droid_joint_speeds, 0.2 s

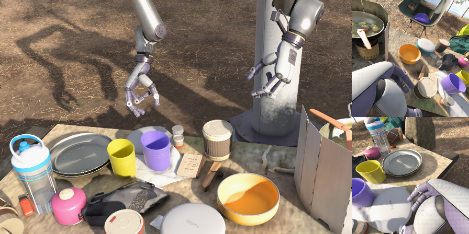R joints 30 88 97 -11 -38 33, 458 -275 82, 14 62 -78, 70 -61 -37, 49, tips 17 22 137, 27 96 138, 6 79 138, -11 31 88. L joints -4 91 130 6 -77 59, 376 69 205, 23 -72 -65, -68 -60 43, 46, tips 16 -21 137, 25 -83 138, 5 -83 138, -11 -31 88. Camera 1308 470 735, -68 -51 -53, -56 83 -8

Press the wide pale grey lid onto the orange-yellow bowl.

[0.23, 0.03, 0.15, -0.27, -0.13, 1.04, 0.59, 0.000, 0.000, 0.000, -0.003, -0.032, 0.000, 0.000, 0.000, 0.000, 0.000, 0.000, 0.000, -0.02, 0.16, -0.07, -0.06, -0.06, 0.98, 0.57, 0.000, 0.000, 0.000, 0.000, 0.000, 0.000, 0.000, 0.000, 0.000, 0.000, 0.000, 0.000]
